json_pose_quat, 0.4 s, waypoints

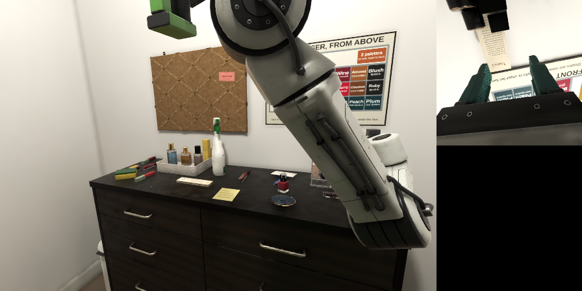R 972 -225 179, 99 10 -9, -10 100 -1, 62. Base. Camera 16 -87 361, 88 43 -22, 43 -90 -5
{"arm": {"position": [0.972, -0.225, 0.179], "rotation": [0.675, -0.039, 0.736, 0.031], "gripper": 0.062}, "base": [0.000, 0.000, 0.000]}

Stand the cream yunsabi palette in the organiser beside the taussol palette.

{"arm": {"position": [0.915, -0.121, 0.185], "rotation": [0.572, -0.238, 0.765, 0.177], "gripper": 0.063}}
